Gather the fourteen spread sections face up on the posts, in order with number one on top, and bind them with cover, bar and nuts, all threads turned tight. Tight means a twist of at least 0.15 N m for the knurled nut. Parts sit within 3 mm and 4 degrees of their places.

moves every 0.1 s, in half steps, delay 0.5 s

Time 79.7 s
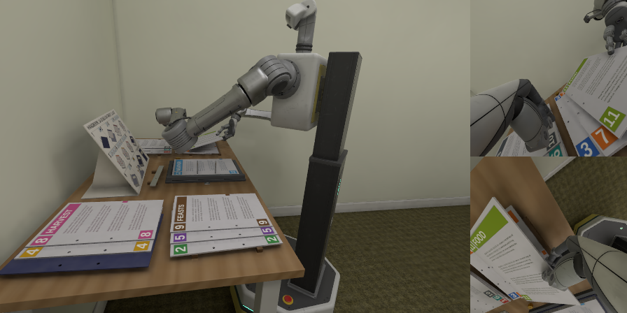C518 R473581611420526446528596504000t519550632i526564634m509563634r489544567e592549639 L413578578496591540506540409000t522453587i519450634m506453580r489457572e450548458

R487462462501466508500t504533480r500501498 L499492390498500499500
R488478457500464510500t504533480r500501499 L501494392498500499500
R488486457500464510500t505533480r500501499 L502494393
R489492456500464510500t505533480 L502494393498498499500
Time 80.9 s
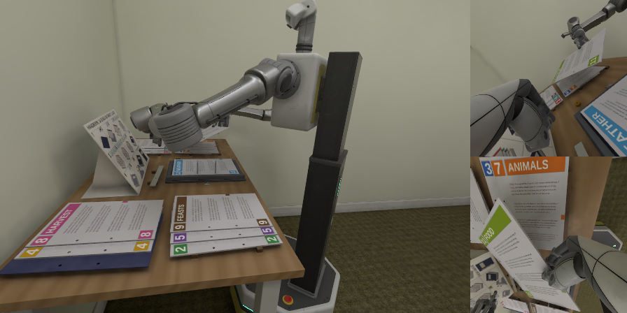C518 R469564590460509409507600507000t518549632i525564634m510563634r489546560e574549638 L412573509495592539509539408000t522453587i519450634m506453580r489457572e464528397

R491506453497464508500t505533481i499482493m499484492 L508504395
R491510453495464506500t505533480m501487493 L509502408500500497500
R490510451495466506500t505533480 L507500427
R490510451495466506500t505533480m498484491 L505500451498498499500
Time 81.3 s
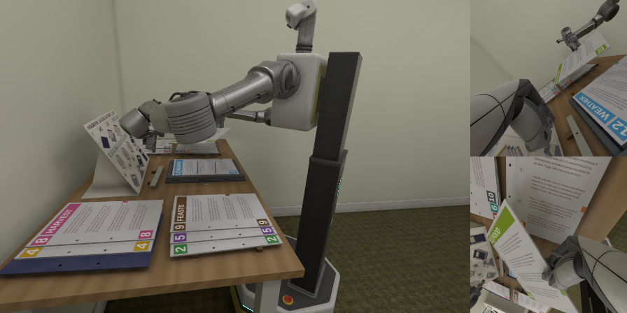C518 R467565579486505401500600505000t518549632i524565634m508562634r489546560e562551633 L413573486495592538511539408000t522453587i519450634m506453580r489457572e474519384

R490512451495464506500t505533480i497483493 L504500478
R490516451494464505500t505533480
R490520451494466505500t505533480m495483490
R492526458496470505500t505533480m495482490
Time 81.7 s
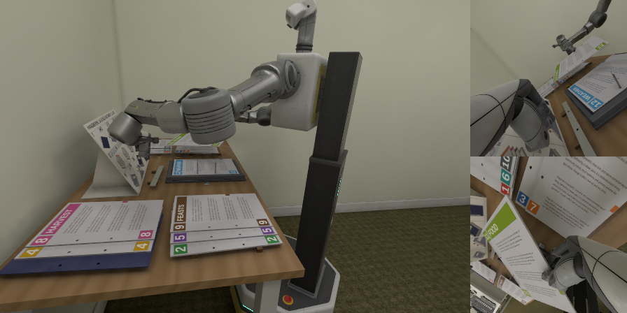C518 R465568568514502401494600501000t518549632i526564634m508561634r489546560e549550627 L414574465495592538512538408000t522453587i519450634m506453580r489457572e486516375

R496532469498476503500t505533480m498484492
R499528482498486503500t505533480i497482493m504490496
R501512493t505533480i497481492
R503500500t505533480m501487493
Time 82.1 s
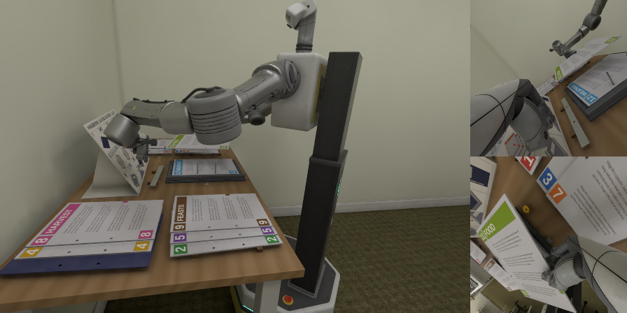C518 R464571558540499408491600495000t518549632i526564634m510562634r489546560e534548619 L415574461495593537513538408000t522453587i519450634m506453580r489457572e489516373

Rt505533480m500486492
Rt505533480
Rt505533480
R503498500498500499500t504533480
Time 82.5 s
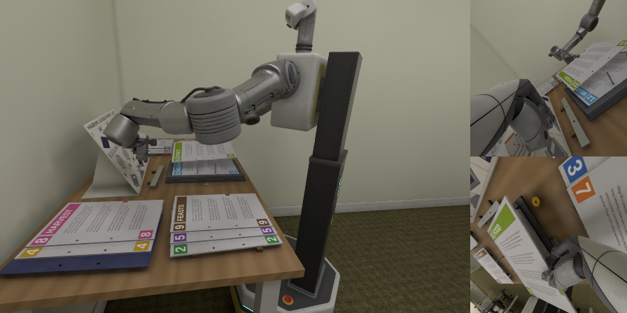C518 R463577552553498415491599492000t518549632i525565634m506561634r489546560e525546610 L415574460495593537513538408000t522453587i519450634m506453580r489457572e489515373

Rt504533480
Rt504533480
Rt504533480
Rt504533480
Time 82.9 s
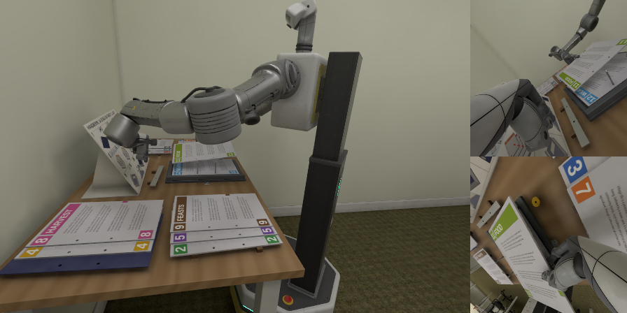C518 R463577552553498415490599492000t518549632i524565634m507561634r489546560e525546610 L415574460495593537513538408000t522453587i519450634m506453580r489457572e489515373

Rt504533480
Rt504533480
R503496502t504533481
Rt504533481
Rt504533481
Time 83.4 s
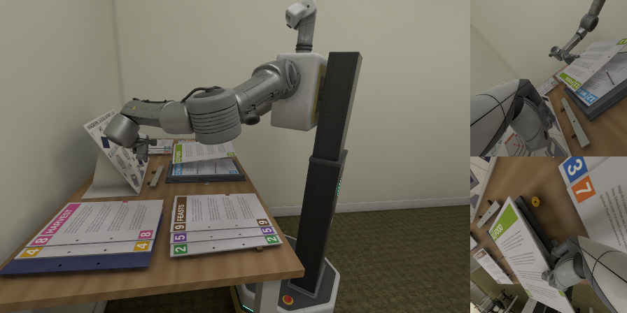C518 R463577552553498415491599492000t518549632i524565634m507561634r489546560e525546610 L415574461495593537513538408000t522453587i519450634m506453580r489457572e489515373

Rt504533481
Rt504533481
Rt504533481
R506496495496500505500t504533481
R510496487494500508500t504533481
R511496486494500511500t503533481m499486493
R509496485494500511500t503533481
R508494486493498509500t503533481
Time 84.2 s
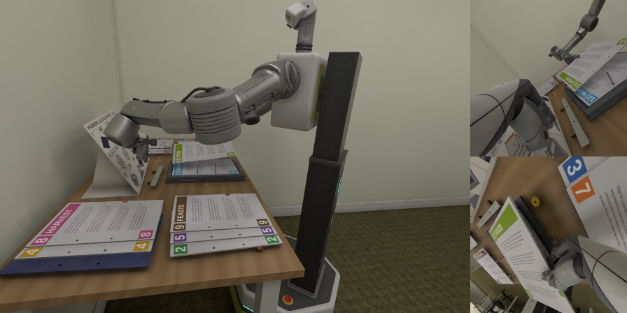C518 R463577552553498415491599492000t518549632i524565634m507561634r489546560e525546610 L415574461495593537513538408000t522453587i519450634m506453580r489457572e489515373

R507494488493498509500t503533481
R506496492t503533481m498486492
Rt503533481
Rt503533481
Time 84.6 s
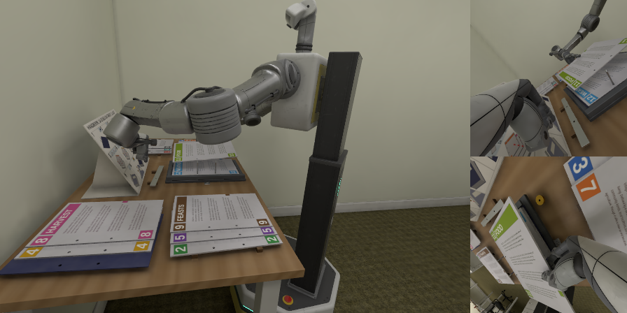C518 R464577550553499415486598490000t518549632i524565634m507561634r489546560e527548610 L415574461495593537513538408000t522453587i519450634m506453580r489457572e489515373

Rt503533481m499486493
Rt503533481
Rt503533481
Rt503532481
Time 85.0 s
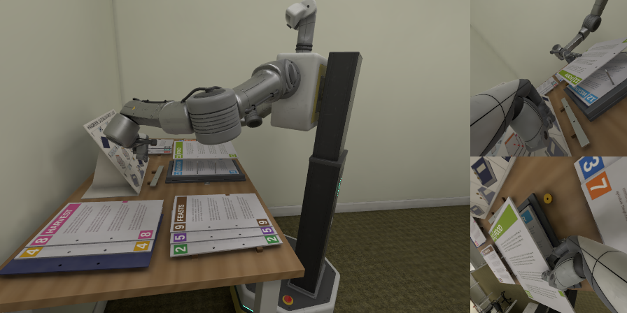C518 R465576547554499416480597486000t518548633i524565634m507561634r489546560e529550610 L415574460495593537513538408000t522453587i519450634m506453580r489457572e489515373

Rt503532481
Rt503532481
Rt503532481
R504496498t503532481
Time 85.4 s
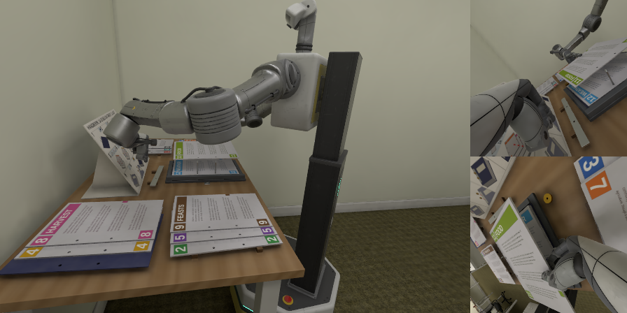C518 R465577547554499416480597486000t518548633i524565634m508561634r489546560e529550610 L415574461495593537513538408000t522453587i519450634m506453580r489457572e489515373

R506490482499500502500t503532481
R510484467500502503500t503532481
R511486463t503532481
R510494467t503532481
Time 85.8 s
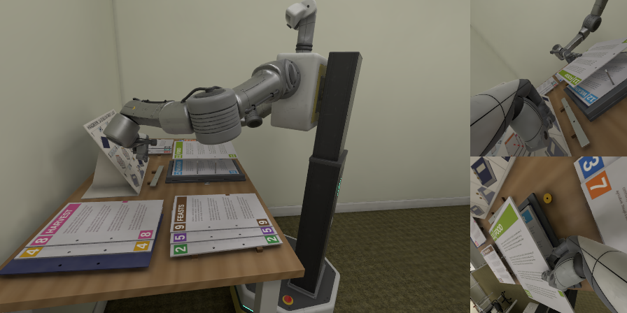C518 R465577547554499416480597486000t518548632i524565634m508561634r489546560e529550610 L415574461495593537513538408000t522453587i519450634m506453580r489457572e489515373

R508502473t503532481
R507508478t502532481
R505514487t502532481
R505518496t502532481
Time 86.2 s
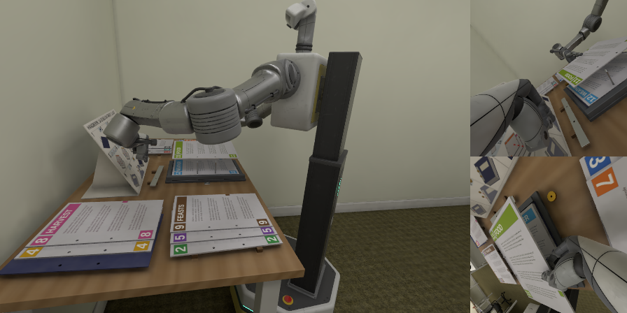C518 R466575544554500416479597487000t518548632i524565634m508561634r489546560e529551610 L415574461495593537513538408000t522453587i519450634m506453580r489457572e489515373

R503512502t502532481
Rt502532482
Rt502532482
Rt502532482
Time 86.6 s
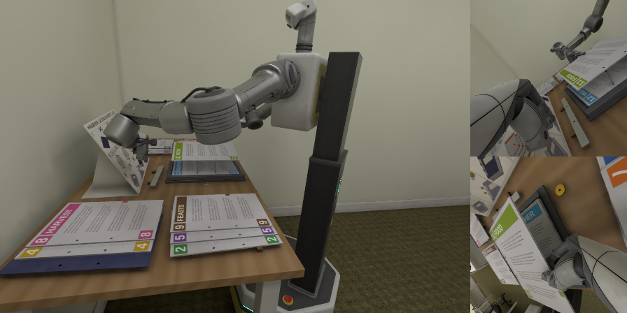C518 R467576537553500416479597487000t518548632i524565634m508561634r489546560e530553608 L415574460495593537513538408000t522453587i519450634m506453580r489457572e489515373

Rt502532482
Rt502532482
Rt502532482
Rt502532482
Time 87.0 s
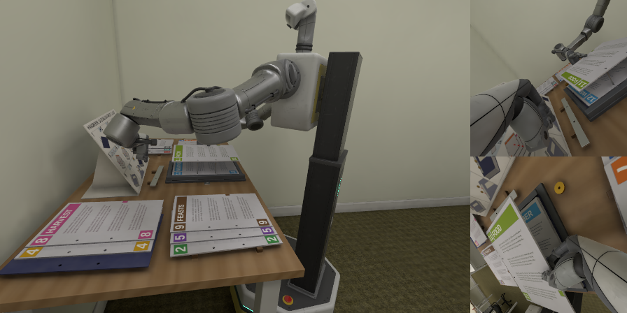C518 R467578537553500415479597487000t518549632i524565634m508561634r489546560e530554607 L415574460495593537513538408000t522453587i519450634m506453580r489457572e489515373

Rt502532482
Rt502531482
R503496500t502531482
R502492501t502531482
R500490503t502531482
R500498503t502531482
R502506501t502531482
Rt502531482
Rt502531482
Rt502531482
Rt502531482
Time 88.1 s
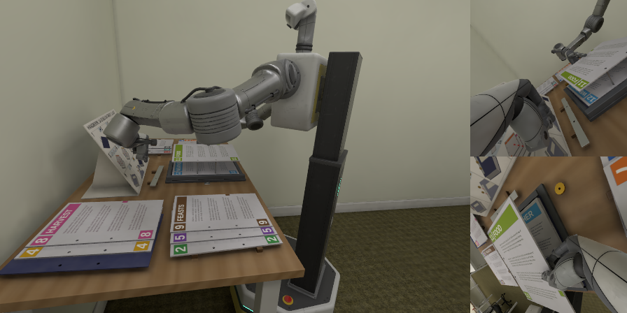C518 R467577537553500415479597487000t518549632i524565634m508561634r489546560e530553607 L415574461495593537513538408000t522453587i519450634m506453580r489457572e489515373

Rt502531482
Rt502531482
Rt501531482
Rt501531482
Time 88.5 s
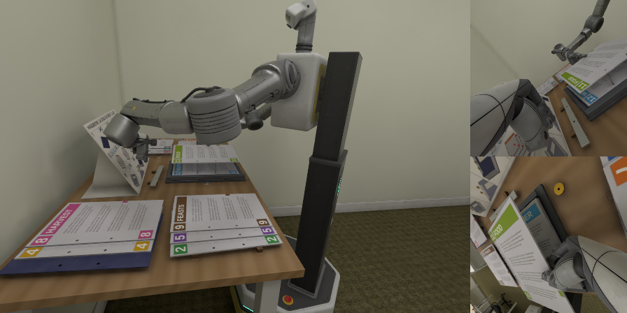C518 R467579537553500415479597487000t518549632i524565634m508561634r489546560e530554607 L415574461495593537513538408000t522453587i519450634m506453580r489457572e489515373

Rt501531482
Rt501531482
R504500501500500500500t501531482
R503506500506500495500t501531482
R503512500513500493500t501531482
R501516498517502491500t501531482e485492491
R501520498519502489500t501531482
R501520498519502489500t501531482
R503520500521502489500t501524487i499485494m498489494
R503518500523500490500t500508496i500495498m499496498
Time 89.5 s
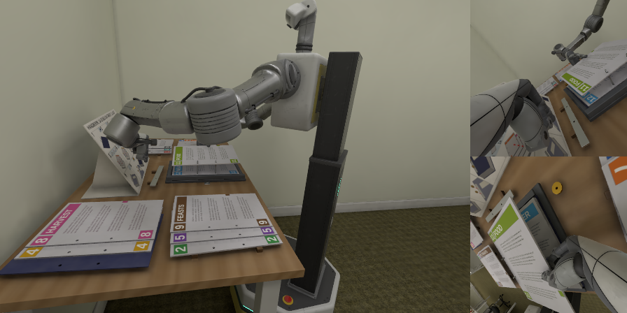C518 R467580537553502416481598491000t518549632i524565634m508561634r489546560e529553607 L415574461495593537513538408000t522453587i519450634m506453580r489457572e489515373

R502516497522500492500t500499500i500501500m500499500
R501508498523500500500i499502500m501500500
R504500501521500509500
R504494501522500514500t500500499i500502500m500500499
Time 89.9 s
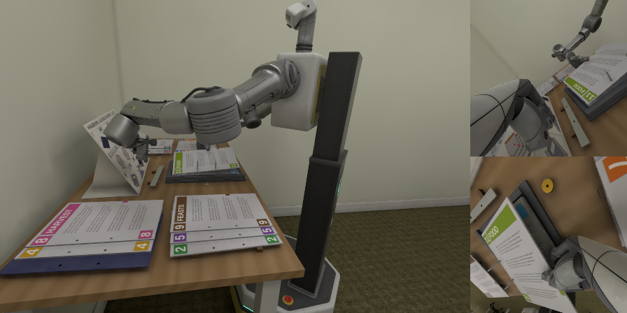C518 R466585537553510416490599505000t518549632i524564634m508561634r489546560e526551606 L415574460495593537513538408000t522453587i519450634m506453580r489457572e489515373

R504494501522498514500t500498500i500504501m500501499
R503494502522498514500t498490500i500508501m499505499r500499503
R503496502522498514500t498487501i501508501m499506499r500498506
R506498502519498515500t498489501m499505499r500497507
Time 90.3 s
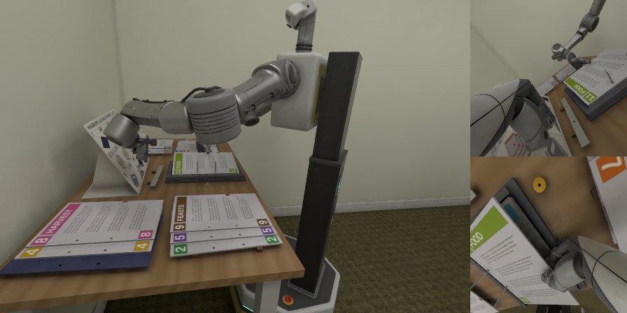C518 R466589536553523418493597522002t518546633i524565634m508564635r489546560e523548605 L415574461495593537513538408000t522453587i519450634m506453580r489457572e489515373

R506500502519498515500m498503500r500498507
R505500504522498514500t499497501i501499500
R503500502522498514500m499499500r500500503
R503502502519500512500i500498500m500497500
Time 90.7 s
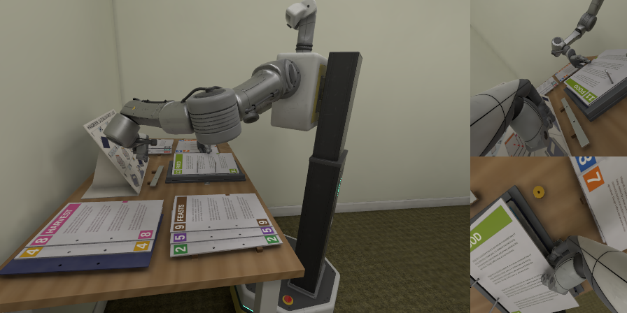C518 R467589537550539423484592536009t517543633i524570635m508567635r489546561e522544609 L415574460495593537513538408000t522453587i519450634m506453580r489457572e489515373

R504502505517500511500
R503500510514498508500m500497500e496494502
R503498512511498509500m500497500
R502494514509500507500
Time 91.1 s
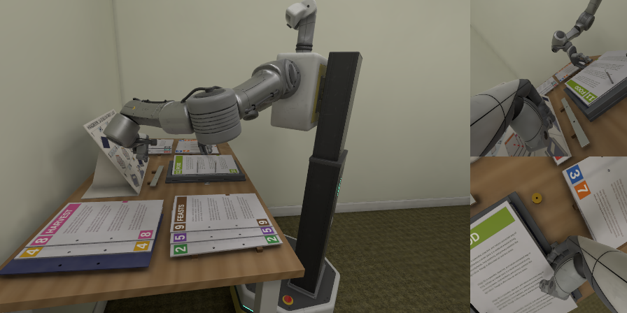C518 R467590538546558432472581551027t515532634i525574635m506574635r489543570e521540612 L415574461495593537513538408000t522453587i519450634m506453580r489457572e489515373

R500486513511500506500m501499500
R500464513511500506500
R501444516508500506500i500499500r500500501
R502428520505500504500i500498500
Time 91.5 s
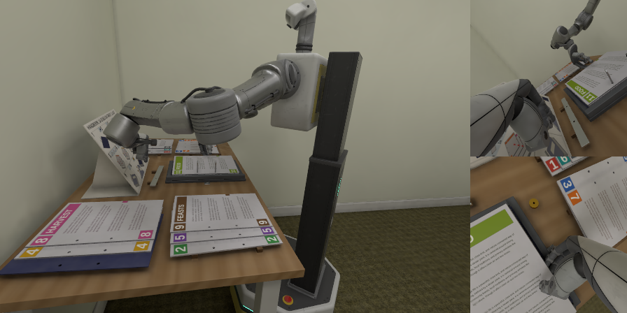C518 R467591539542568439467574559025t515531634i525573635m506572635r489543571e520538613 L415574460495593537513538408000t522453587i519450634m506453580r489457572e489515373

R504420524i500497500
R505434532498502499500
R505456536498504499500e505458529
R504478524e501466518
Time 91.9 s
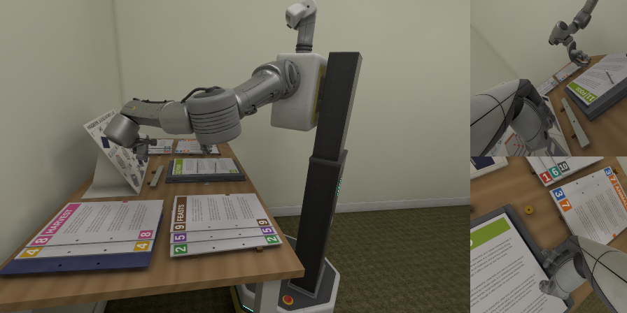C518 R467586542537575445463566565024t515531634i525573635m507570635r489543571e519534615 L415574460495593537513538408000t522453587i519450634m506453580r489457572e489515373

hold
R502498501498500499500
hold
hold
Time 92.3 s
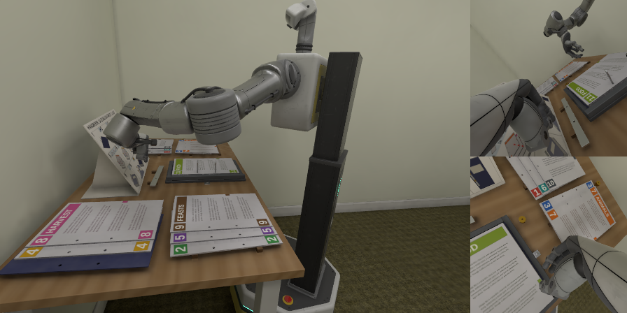C518 R467572548536576445463565566023t515531634i525570635m507570635r489543572e519526620 L415574460495593537513538408000t522453587i519450634m506453580r489457572e489515373

hold
R503500500
hold
R503498500
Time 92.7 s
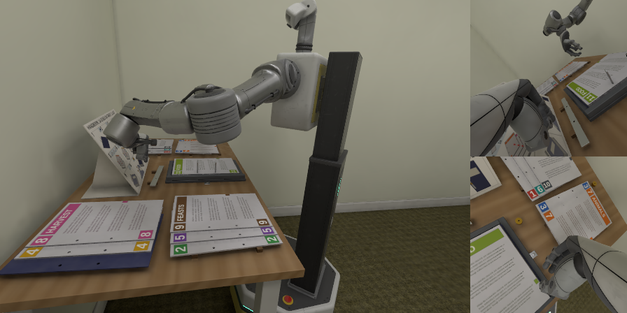C518 R467570550536575445464566566023t515531634i525570635m507570635r489543572e519521623 L415574460495593537513538408000t522453587i519450634m506453580r489457572e489515373

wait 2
B503497507
B508491519
B514485533
B519480545
B523476556
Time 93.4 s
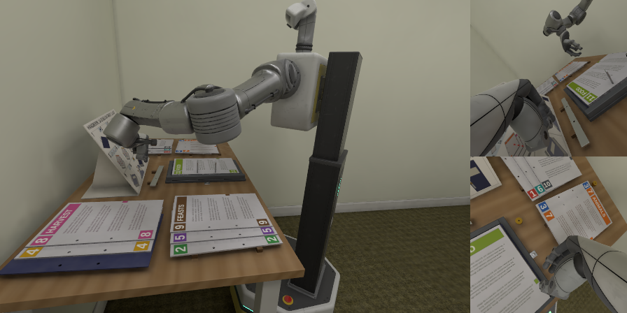C518 R467570550536575445464566566023t515531634i525570635m507570635r489543572e519521623 L415574460495593537513538408000t522453587i519450634m506453580r489457572e489515373

B527473564
B530471570
B531469574
B531469574
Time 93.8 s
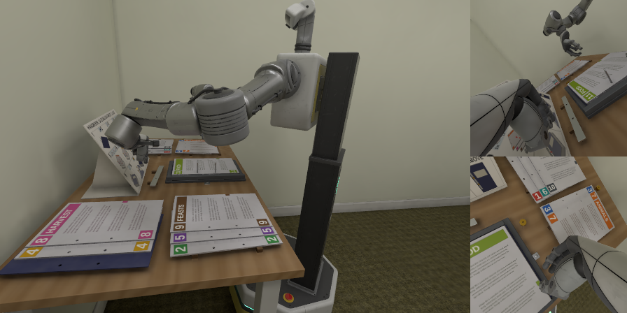C518 R463570549539575447460565564023t515531634i525570635m507570635r489543572e512521625 L416574456493593537518538409000t522453587i519450634m506453580r489457572e495515373

B530470571
B528472566
B524476558
B520480548
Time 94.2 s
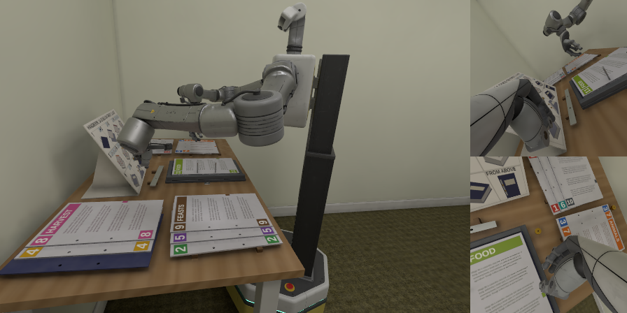C518 R452570542548575455449566555023t515531634i525570635m507570635r489543572e485521626 L422574442486593535535538414000t522453587i519450634m506453580r489457572e515515376

B515484537
B509490524
B504496510
hold
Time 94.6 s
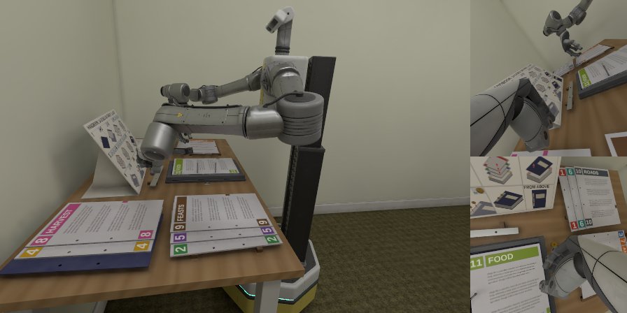C518 R440570532557575466438566543023t515531634i525570635m507570635r489543572e454521621 L433574429479593531552538423000t522453587i519450634m506453580r489457572e538515383

hold
hold
hold
R491500518500504500500 L488496529500502500500
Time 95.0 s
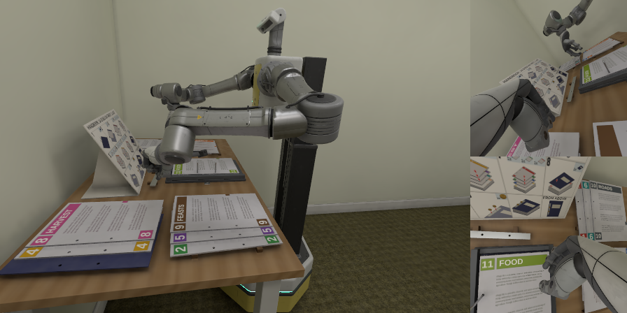C518 R435570526560575473434566536023t515531634i525570635m507570635r489543572e439521615 L439574422476593529560538430000t522453587i519450634m506453580r489457572e549515389

R480500535500510503500 L475494554500504500500
R469502552500514503500 L465494577500506500500
R464502563500516503500 L460492590499506502500e443504499
R460502568502516501500 L457492598499506502500
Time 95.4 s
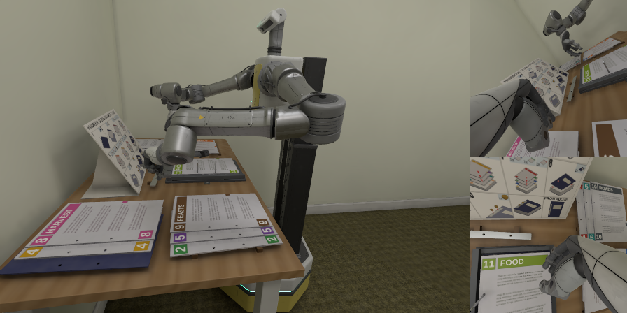C518 R434570525560575474433566535023t515531634i525570635m507570635r489543572e438521615 L440574421475593529561538430000t522453587i519450634m506453580r489457572e550515389

R459502569502518501500 L457492598499506502500
R459502569500518503500 L457492598502506501500
R459502569502518504500 L458492599502506501500
R459502569503518502500 L460494600500506503500
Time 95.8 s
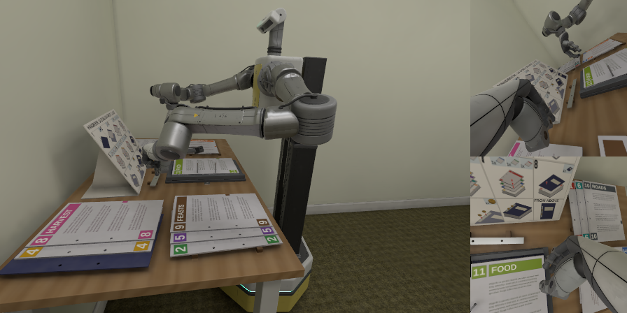C518 R430570532557576470435565540023t515531634i525570635m507570635r489543572e439521621 L435574432477593530559538429000t522453587i519450634m506453580r489457572e543516389

R459502569502518501500 L460494600500506503500
R459504569500516503500 L458496602500506503500
R459504569502516504500e517500534 L458498602500506503500
R459502569503518502500 L461498602502506501500
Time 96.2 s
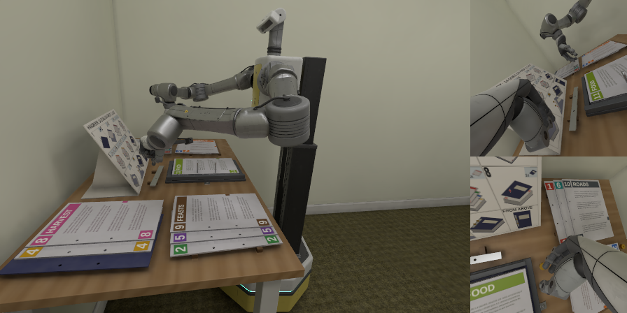C518 R420571546552577463440564548023t515531634i525570635m507570635r489543572e442519633 L425573453478593530556537426000t522453587i519450634m506453580r489457572e529519390

R457502568502518501500 L461498602500506500500
R458504566500518503500 L461498602499506502500
R460504568502516504500 L461500602500506503500
R459502569503516502500 L463502600502506501500
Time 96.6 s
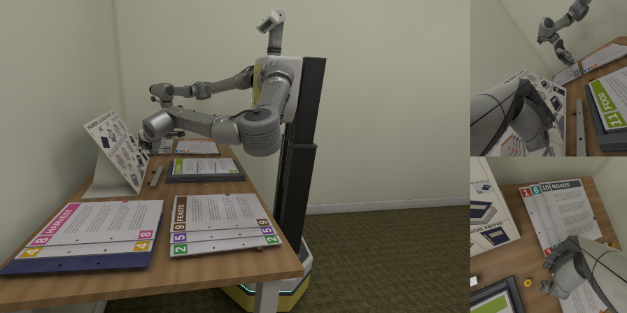C518 R412572559546578458445562556023t515531634i525570635m507570635r489543572e446517643 L417572471479593531552538423000t522453587i519450634m506453580r489457572e514528396

R458502566502518501500 L464502601502506501500
R458504566500518503500 L464502601500506503500
R458506566502516504500 L465504600499506502500
R458506566503516502500 L467506601499506502500
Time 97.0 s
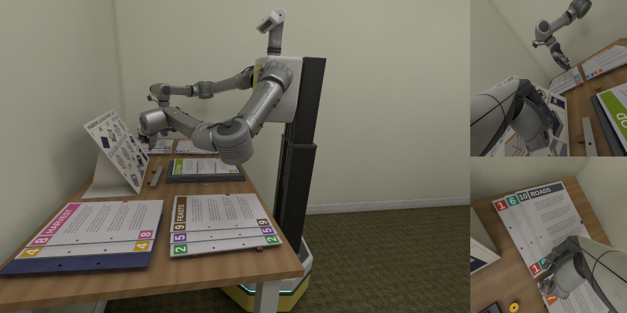C518 R401573575539579453453561564023t515531634i525570635m507570635r489543572e450516650 L407572496481593532547538420000t522453587i519450634m506453580r489457572e497538407

R460506565503516502500 L465506600502506501500
R460506565503516502500 L465508600502506501500
R460506565503518502500 L467510601500506503500
R458510564503516502500 L467512601500506503500
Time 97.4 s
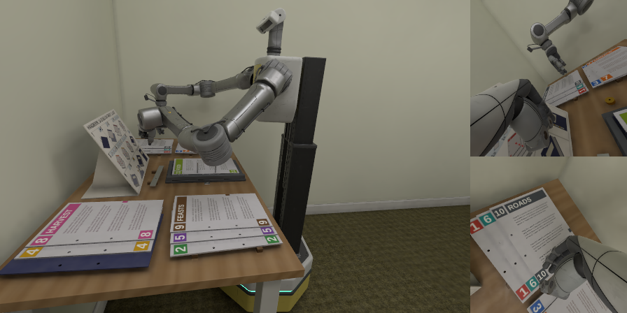C518 R391575590532580449461560570023t515531634i525570635m507570635r489543572e452514654 L398573518483592534543538418000t522453587i519450634m506453580r489457572e482545423

R458512564503516502500 L468516599502506501500
R459518562503516502500 L468518597502504501500
R462522559502516504500 L469522595500504503500
R468528551503514502500 L471532592500504503500
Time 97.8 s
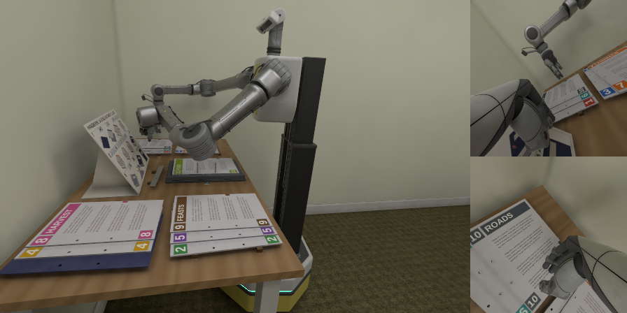C518 R381577605525581447470558575023t515531634i525570635m507570635r489543572e453513656 L390575540485593535539538416000t522453587i519450634m506453580r489457572e469547440

R474532540502510501500 L476540586502504501500
R482532526502508501500 L482542562
R491528515 L490540538499502502500
R498514506503502502500 L498524516
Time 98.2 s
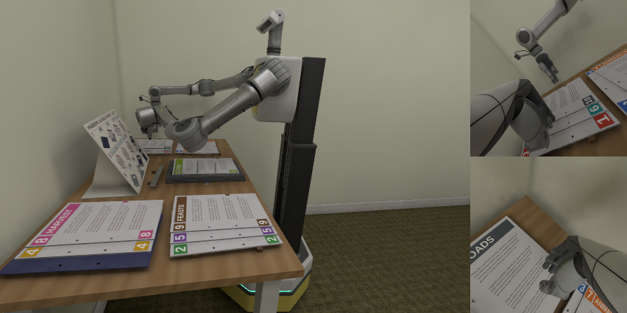C518 R371580619518582446479557579023t515531634i525570635m507570635r489543572e451512653 L383579562486592536535538414000t522453587i519450634m506453580r489457572e459546460

R501502498
L502500497502498501500
hold
hold
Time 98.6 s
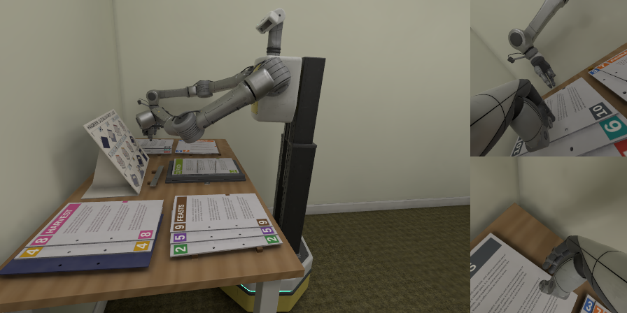C518 R364587629513582444485557581023t515531634i525570635m507570635r489543572e448514648 L377587581487592537532539413000t522453587i519450634m506453580r489457572e454544481

hold
hold
L504496498
hold
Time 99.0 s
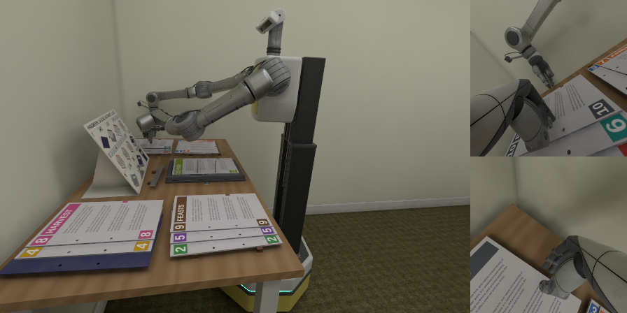C518 R363589630512583445486556582023t515531634i525570635m507570635r489543572e447515647 L376591583487592536531539413000t522453587i519450634m506453580r489457572e454544484

hold
R505496494
hold
R504496495
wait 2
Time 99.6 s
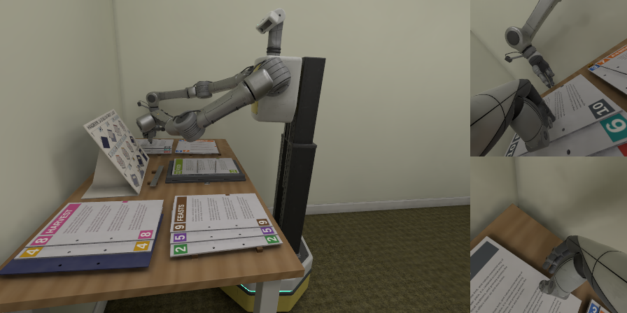C518 R363589630512583445486556582023t515531634i525570635m507570635r489543572e447515647 L376591583487592536531539413000t522453587i519450634m506453580r489457572e454544484

R502512497 L504504495
R504530495 L506512492
R505536494 L505518494
R503532492 L502518497
R507520488 L502516497
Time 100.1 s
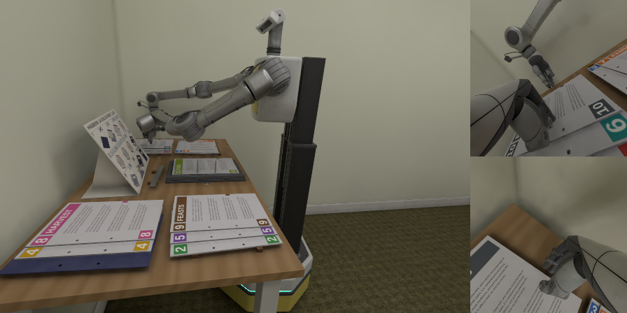C518 R363589630512583445486556582023t515531634i525570635m507570635r489543572e447515647 L376591583487592536531539413000t522453587i519450634m506453580r489457572e454544484

R509506482499500502500 L504514498
R506494482496500499500
R504490488491500498500
R502486494487500497500 Li500498501
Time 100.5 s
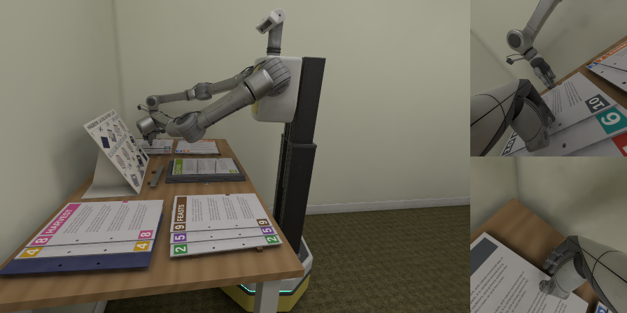C518 R363596629512583445485556582023t515531634i525570635m507570635r489543572e447518644 L376594582487592537531539413000t522453587i519450634m506453580r489457572e455545484

R502480497484500498500
R502470494483502499500i500498500
R505466491483502499500 Li499497501
R505466487484500498500i500497500m499498499 L506508499
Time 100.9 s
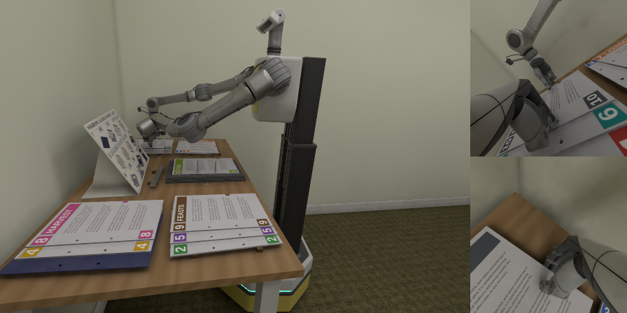C518 R364597626512582443486558580023t515531634i525571635m507571636r489543572e447519643 L376596582486592537531539413000t522453587i519450634m506453580r489457572e455546485

R505468484485500496500t500502500i500497499 L503508500
R505468481488500499500t501505500i500498499m500498499
R505468481493500499500m500499499 L504506501i499496501
R505466484t501504500i500499500 L505488496
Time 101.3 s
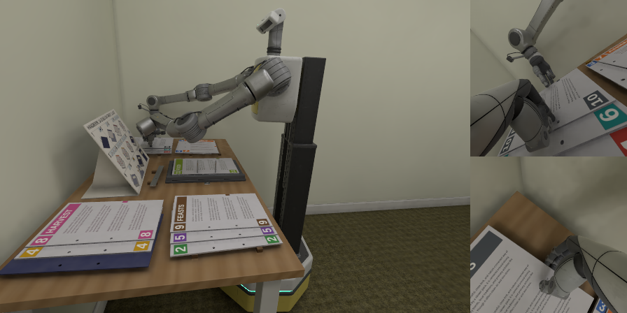C518 R364593625512574434487567573025t515531634i526572636m507572636r489543572e447519644 L376595582486592537531539414000t522453587i519449634m506453580r489457572e455545485

R505464481t501504500m500499500 L506466492i499495502
R508464483t501504500 L514440473500498500500
R508462483t501504500 L523428447500496500500i500499500
R508464483t501503500 L532438423500494500500i500502499
